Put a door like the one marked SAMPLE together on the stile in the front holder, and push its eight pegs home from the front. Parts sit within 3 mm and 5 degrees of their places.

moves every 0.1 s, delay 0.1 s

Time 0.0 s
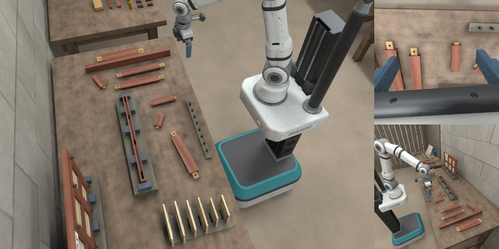C555 R496764541500600500537500407110e574664512

hold
R500497500
R500490500e500491500
R500482500e500482500
R500478500e499476500
R500482500e499479500
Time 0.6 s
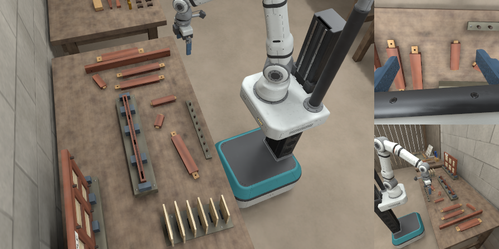C555 R496758541500600500537500407110e574658512

R500488500e499487500
hold
hold
hold
B500500496
R500500500 B500500487
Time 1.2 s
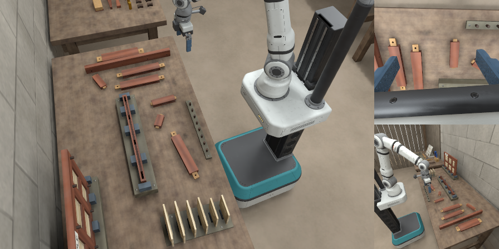C555 R496755541500600500537500407110e574655512

B499500471
R500500501 B499500453
B499500435
R501500501 B499499420
R500500501 B499500407
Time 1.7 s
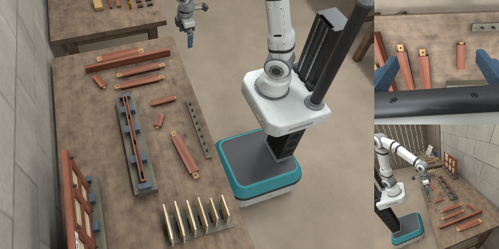C555 R500755551500600500528500404110e575655516

R501500501 B498499395
B499498388
R499501502 B498498386
R500500500500501500500 B497499386
B499496391
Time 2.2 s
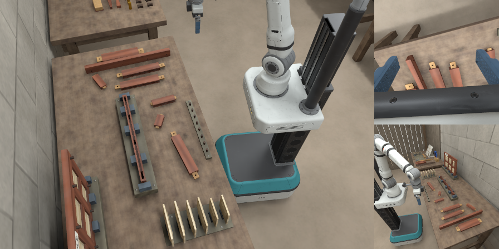C555 R516756578500600500503500400110e580655525

B501494402
R497502503 B498497418
B497497433
R502497497 B500493453
B500493469
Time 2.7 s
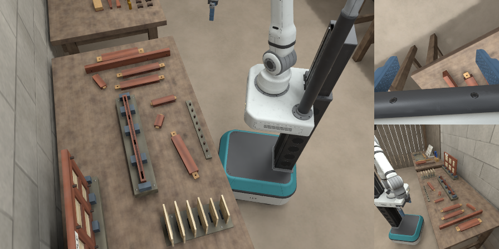C555 R535755597499600501480500402110e584654532

R498501500500499500500 B503494484
R501498496 B513493494
R499500500 B525493503
B536495518
B543498530
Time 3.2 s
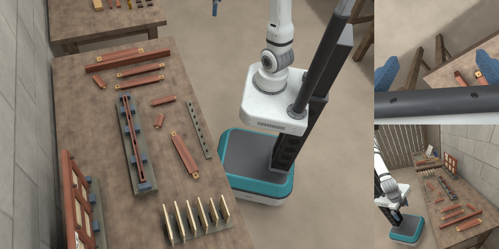C555 R534756605499600500474500403110e578655535

R499499498 B548499536
R499501501 B549500540
B548500541
B542501540
B534502536
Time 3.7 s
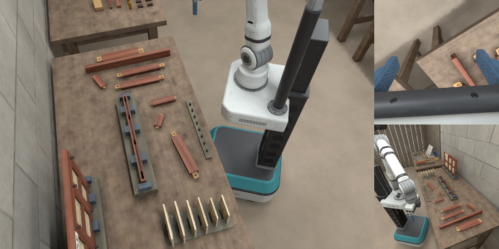C555 R508756607500600500478500402110e554655540

B523502529
B512503521
hold
hold
hold
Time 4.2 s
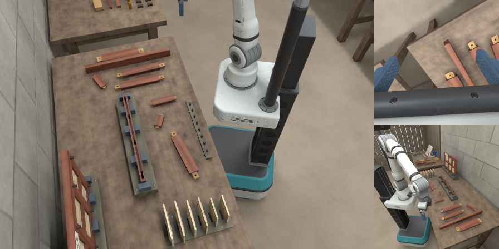C555 R496755605500600500483500401110e548655540

hold
R501500500
hold
hold
hold
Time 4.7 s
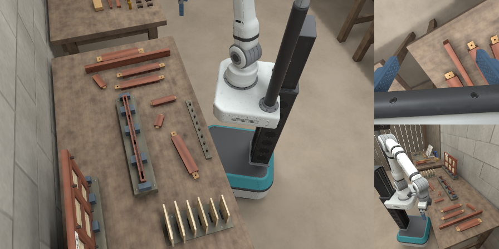C555 R496756605499600500483500401110e548655540

R496502500500503500466 B500500500
R492506499499507499500
R484511498498513498500
R477515498498518498500
R472519497499523498500
R470521497499525497500
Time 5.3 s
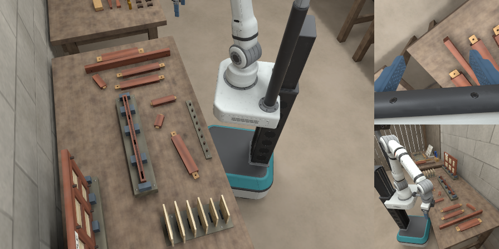C555 R489760604502600498464499407082e540657545

R469521497499527497500
R468521497499527497500
R469521497500527497500
R469521497500527497500
R469521497501527498500
